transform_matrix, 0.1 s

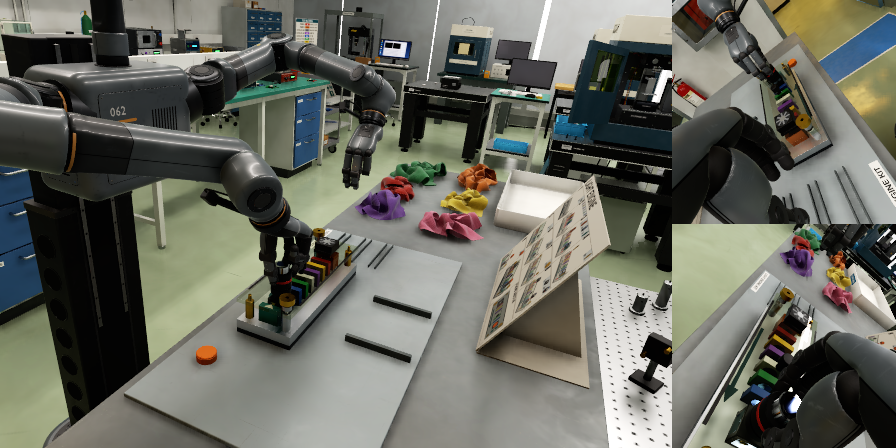R 501 -64 124, 0 -1 -100, 7 100 -1, 29, tips 17 24 123, 26 71 124, 6 69 124, -13 40 60. L 465 319 189, 0 0 -100, -18 98 0, 38, tips 17 -19 123, 26 -74 124, 6 -74 125, -13 -40 67. Base. Camera 888 -692 545, -38 83 -40, 89 44 7
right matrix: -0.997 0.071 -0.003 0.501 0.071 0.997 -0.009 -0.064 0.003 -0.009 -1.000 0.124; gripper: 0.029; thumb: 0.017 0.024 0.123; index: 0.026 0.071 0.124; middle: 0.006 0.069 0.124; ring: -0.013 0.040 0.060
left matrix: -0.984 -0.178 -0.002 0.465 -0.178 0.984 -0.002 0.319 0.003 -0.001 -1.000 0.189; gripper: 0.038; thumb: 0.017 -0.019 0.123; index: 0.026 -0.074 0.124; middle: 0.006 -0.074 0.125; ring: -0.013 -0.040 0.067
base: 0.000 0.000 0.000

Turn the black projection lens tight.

right matrix: -0.927 0.374 0.003 0.502 0.374 0.927 -0.008 -0.065 -0.006 -0.006 -1.000 0.123; gripper: 0.015; thumb: 0.020 0.048 0.116; index: 0.025 0.059 0.121; middle: 0.006 0.056 0.120; ring: -0.013 0.041 0.058
left matrix: -0.984 -0.179 -0.002 0.466 -0.179 0.984 -0.001 0.319 0.003 -0.001 -1.000 0.189
